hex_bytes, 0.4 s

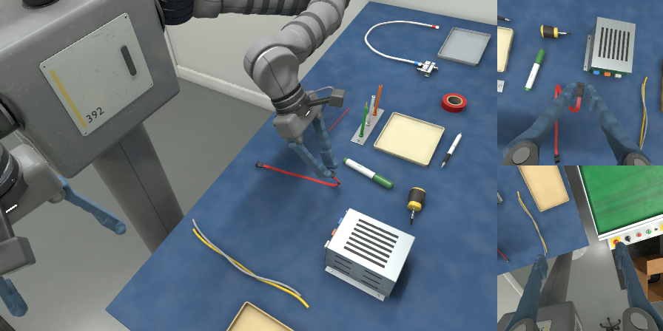R -267 405 204, 0 100 0, -69 0 -72, 124. L 101 615 495, 41 87 -27, -56 0 -83, 12. Camera 761, -8 76 64, 99 10 0

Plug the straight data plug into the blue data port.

8008008008008008000006CB9EBA698228227F0FF6
